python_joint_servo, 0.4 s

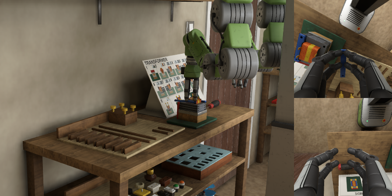R joints 51 -23 84 51 61 -149 -80, 332 -504 135, 0 0 -100, 0 100 0, 22, tips 18 -19 147, 18 19 147, -18 19 147, -18 -19 146. L joints -43 -28 94 44 56 -143 34, 364 -62 137, -1 2 -100, -42 91 2, 1, tips 19 8 145, 18 -9 145, -18 -9 145, -18 11 146. Torso joints 767. Base. Camera -513 1476 536, 57 -79 -22, -81 -59 2
right.servo_j([0.882, -0.395, 1.473, 0.897, 1.061, -2.600, -1.388])
right.gripper.move(0.022)
right.move_thumb(0.018, -0.019, 0.147)
right.move_index(0.018, 0.019, 0.147)
right.move_middle(-0.018, 0.019, 0.147)
right.move_ring(-0.018, -0.019, 0.146)
left.servo_j([-0.746, -0.496, 1.648, 0.761, 0.976, -2.503, 0.591])
left.gripper.move(0.001)
left.move_thumb(0.019, 0.008, 0.145)
left.move_index(0.018, -0.009, 0.145)
left.move_middle(-0.018, -0.009, 0.145)
left.move_ring(-0.018, 0.011, 0.146)
torso.move(0.767)
base.move(0.000, 0.000, 0.000)

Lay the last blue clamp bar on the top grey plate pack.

right.servo_j([0.882, -0.397, 1.475, 0.898, 1.062, -2.600, -1.387])
right.gripper.move(0.023)
right.move_thumb(0.018, -0.020, 0.146)
right.move_index(0.018, 0.020, 0.147)
right.move_ring(-0.018, -0.019, 0.147)
left.servo_j([-0.843, -0.340, 1.531, 0.713, 1.018, -2.510, 0.321])
left.gripper.move(0.000)
left.move_thumb(0.019, -0.009, 0.135)
left.move_index(0.018, 0.018, 0.129)
left.move_middle(-0.018, 0.017, 0.129)
left.move_ring(-0.018, -0.018, 0.129)
